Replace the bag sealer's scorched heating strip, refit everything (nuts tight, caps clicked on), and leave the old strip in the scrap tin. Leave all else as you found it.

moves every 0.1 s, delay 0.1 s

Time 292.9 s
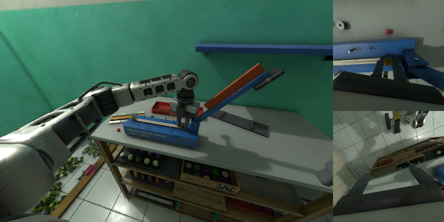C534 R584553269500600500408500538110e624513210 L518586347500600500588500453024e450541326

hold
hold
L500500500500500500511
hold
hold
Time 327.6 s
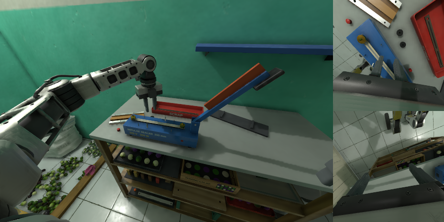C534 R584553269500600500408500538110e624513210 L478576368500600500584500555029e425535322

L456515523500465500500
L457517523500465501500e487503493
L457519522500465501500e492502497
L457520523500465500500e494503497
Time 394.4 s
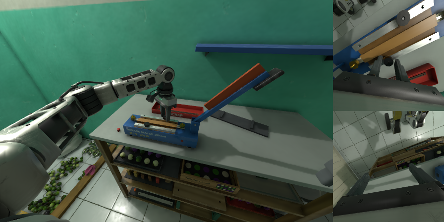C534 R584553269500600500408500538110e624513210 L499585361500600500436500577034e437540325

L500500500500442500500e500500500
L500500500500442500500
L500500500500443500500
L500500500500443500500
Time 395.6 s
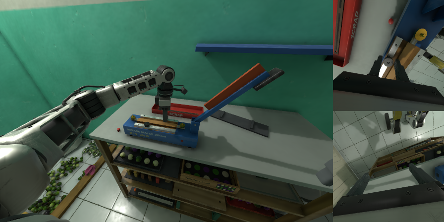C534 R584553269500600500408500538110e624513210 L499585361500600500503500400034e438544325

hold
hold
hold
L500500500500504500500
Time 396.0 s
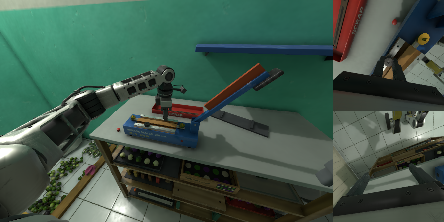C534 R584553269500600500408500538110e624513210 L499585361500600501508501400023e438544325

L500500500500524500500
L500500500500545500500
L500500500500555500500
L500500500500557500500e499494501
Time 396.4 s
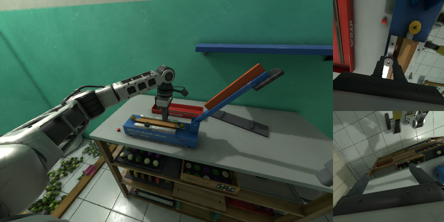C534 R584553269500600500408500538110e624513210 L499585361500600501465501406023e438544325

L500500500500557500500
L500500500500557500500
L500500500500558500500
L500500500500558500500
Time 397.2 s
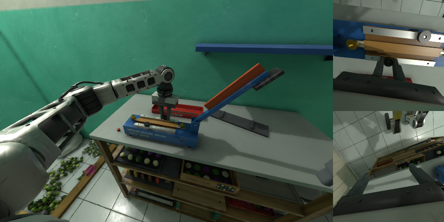C534 R584553269500600500408500538110e624513210 L499585361501600500411501546023e437541325

L501500500500558500500
L501500500500557500500
L500500500500557500500e499495500
L500500500500558500500
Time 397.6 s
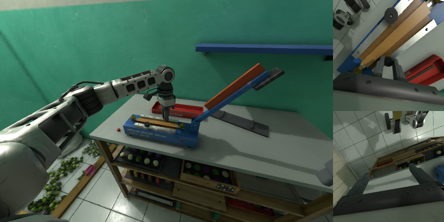C534 R584553269500600500408500538110e624513210 L499585361500600499476501597023e437541325

L500500500500558500500
L501500500500557500500
L501500500500557500500
L500500500500558500500
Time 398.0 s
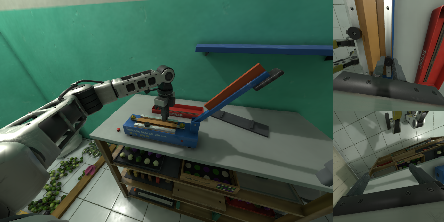C534 R584553269500600500408500538110e624513210 L499585361500600499556501583023e437539325

L500500500500558500500e499496500
L500500500500557500500
L500500500500557500500
L500500500500557500500
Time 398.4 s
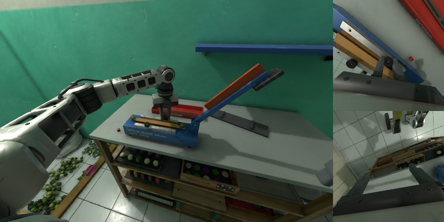C534 R584553269500600500408500538110e624513210 L499585361499600500599501512023e437539325

L500500500500557500500
L500500500500554500500e499497500
L500500500500534500500
L500500500500513500500
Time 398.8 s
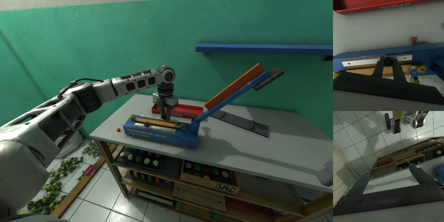C534 R584553269500600500408500538110e624513210 L499585361499600500579501438023e437538325

hold
hold
L500500500500500500511
hold
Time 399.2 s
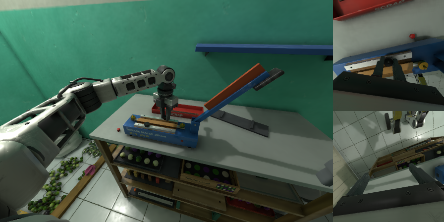C534 R584553269500600500408500538110e624513210 L499585361499600500576501435023e437538325

hold
hold
L500500500500496500500
L500500500500476500500
L500500500500455500500
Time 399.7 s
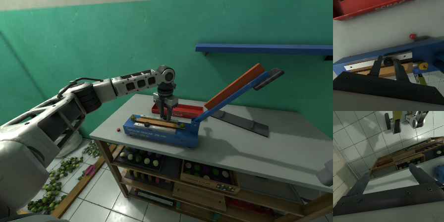C534 R584553269500600500408500538110e624513210 L499585361499600500577501436034e437538325

L500500500500445500500e500499500
L500500500500443500500
L500500500500442500500
L500500500500443500500
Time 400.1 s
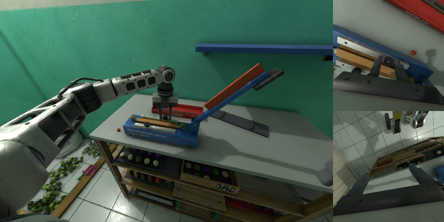C534 R584553269500600500408500538110e624513210 L499585361500600500600500504034e437538325

L500500500500443500500
L500500500500443500500e500501500
L500500500500443500500
L500500500500442500500
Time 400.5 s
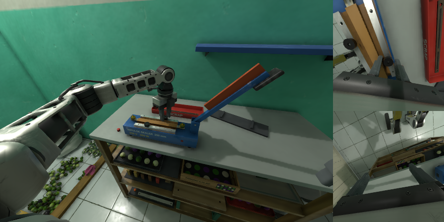C534 R584553269500600500408500538110e624513210 L499585361500600499563500578034e437539325

L500500500500442500500e500501500
L500500500500443500500
L500500500500443500500
L500500499500443500500
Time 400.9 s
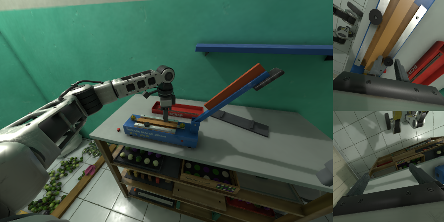C534 R584553269500600500408500538110e624513210 L499585361500600500483500599034e437540325

L500500500500443500500e500500500
L500500500500443500500
L500500500500442500500
L500500500500442500500
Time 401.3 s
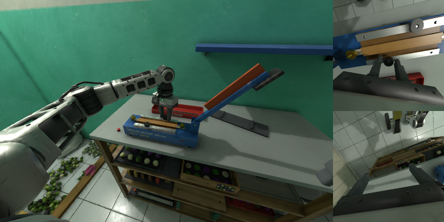C534 R584553269500600500408500538110e624513210 L499585361500600500415500553034e437541325

L500500500500443500500e500500500
L500500500500443500500
L500500500500443500500
L500501500500443500500
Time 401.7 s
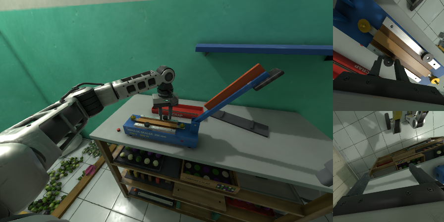C534 R584553269500600500408500538110e624513210 L499585361500600500404500472034e437542325

L500500500500442500500
L500500500500442499500e499500500
L500500500500443500500
L500500500500447500500
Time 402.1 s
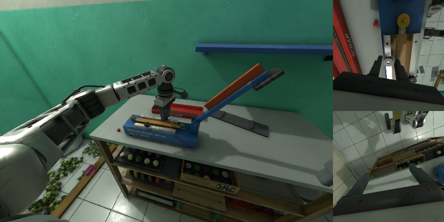C534 R584554269500600500408500538110e624513210 L499585361500600500458500409034e438543325

L501500500500466500500
L500500500500487500466
hold
hold
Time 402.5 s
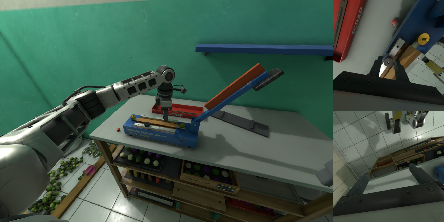C534 R584553269500600500408500538110e624513210 L499585361500600500508500400026e438544325

hold
L500500500500505500500
L500500500500524500500
L500500500500545500500
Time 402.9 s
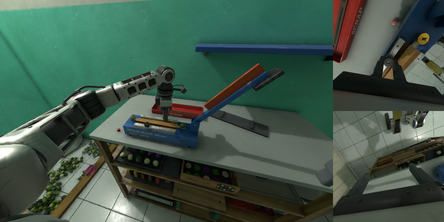C534 R584553269500600500408500538110e624513210 L499585361500600500505500400023e438544325

L500500500500556500500
L500500500500558500500e498496500
L500500500500558500500
L500500500500559500500
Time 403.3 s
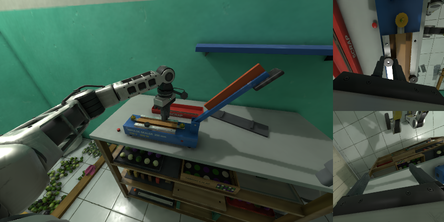C534 R584553269500600500408500538110e624513210 L499585361500600500436500423023e438543325

L500500500500559500500e498495500
L500500500500558500500
L500500501500558500500
L500500501500559500500
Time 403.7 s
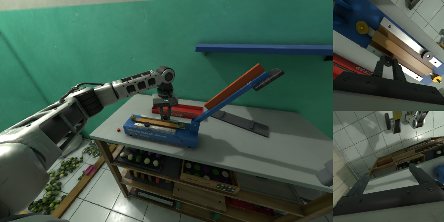C534 R584553269500600500408500538110e624513210 L499585361500600500400500498023e437541325

L500500500500559500500
L501500500500558500500e499496500
L501500500500558500500
L501500500500558500500
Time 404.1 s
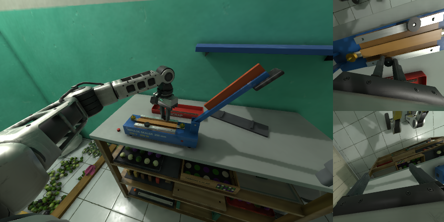C534 R584553269500600500408500538110e624513210 L499585361500600500433500575023e437541325

L501500500500558500500
L501500500500559500500
L501500500500559500500e499495500
L501500500500559500500
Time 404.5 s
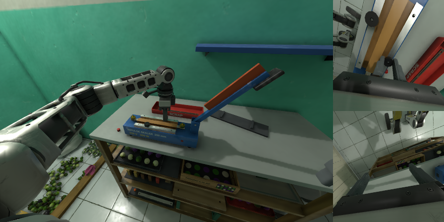C534 R584553269500600500408500538110e624513210 L499585361500600500513500599023e437540325

L501500500500558500500
L501500500500558500500
L501500499500559500500
L501500499500558500500e499495500
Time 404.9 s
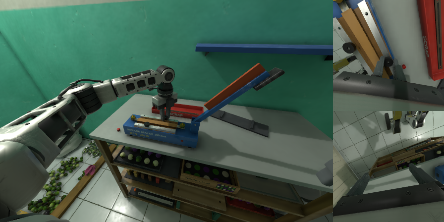C534 R584553269500600500408500538110e624513210 L499585361500600500583500555023e437539325

L500500499500551500500
L500500500500543500500
L500500500500535500500
L500500500500528500500
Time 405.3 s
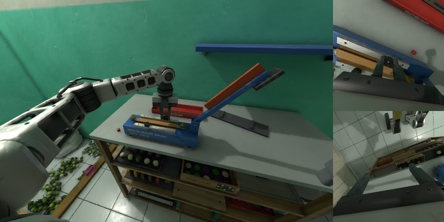C534 R584553269500600500408500538110e624513210 L499585361500600500599500486023e437538325

L500500499500517500500
hold
L500500500
hold
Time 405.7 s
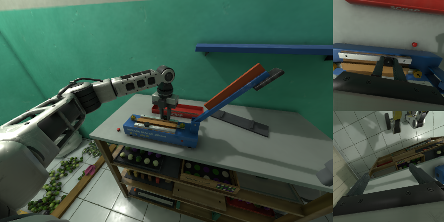C534 R584553269500600500408500538110e624513210 L499585361500600500593500462025e437538325

L500500500500501500510
hold
hold
hold
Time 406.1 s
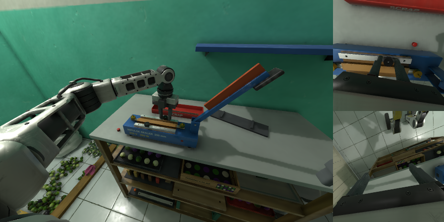C534 R584553269500600500408500538110e624513210 L499585361500600500592500462035e437538325

L500498500
L500491500500499500500
L501483500500498500500
L505480501500498500500
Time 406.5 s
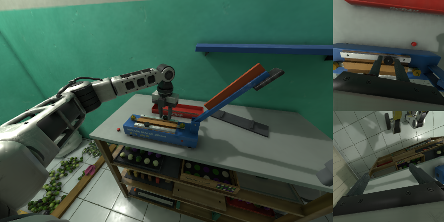C534 R584553269500600500408500538110e624513210 L499583361500600500593500462035e437537325

L511483501500497500495
L524492503500496500500
L537503504500496500500
L544515505500495501500
